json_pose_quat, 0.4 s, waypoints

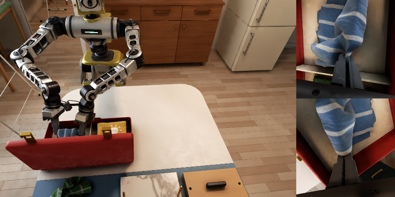R 605 -110 59, 37 -3 -93, 92 -10 37, 2. L 618 17 59, 34 -24 -91, -92 11 -37, 3. Base. Camera 1200 312 841, -73 2 -68, 0 100 3
{"right": {"position": [0.605, -0.110, 0.059], "rotation": [0.138, 0.731, 0.655, 0.131], "gripper": 0.002}, "left": {"position": [0.618, 0.017, 0.059], "rotation": [0.054, -0.636, 0.742, -0.205], "gripper": 0.003}, "base": [0.000, 0.000, 0.000]}

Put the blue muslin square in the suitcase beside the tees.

{"right": {"position": [0.597, -0.112, 0.047], "rotation": [0.104, 0.737, 0.659, 0.105], "gripper": 0.003}, "left": {"position": [0.611, 0.015, 0.046], "rotation": [0.027, -0.641, 0.747, -0.173], "gripper": 0.005}}
